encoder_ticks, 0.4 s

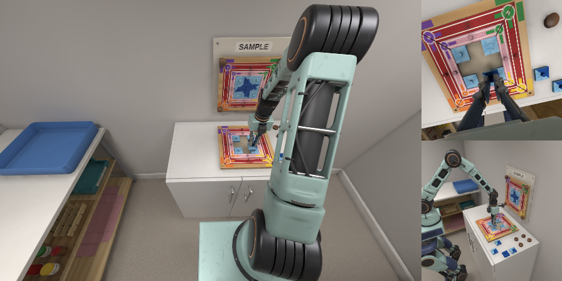R joints 13 37 1 107 -1 36 -12, 495 -100 875, -1 0 -100, 1 -100 0, 11. Torso joints 378. Base. Camera -4 134 1509, 63 -1 -77, -2 -100 0
2195,2472,2060,3264,2034,2461,1917,11,378,0,0,2048

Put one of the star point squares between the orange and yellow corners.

2166,2479,2063,3283,2040,2436,1948,0,378,0,0,2048
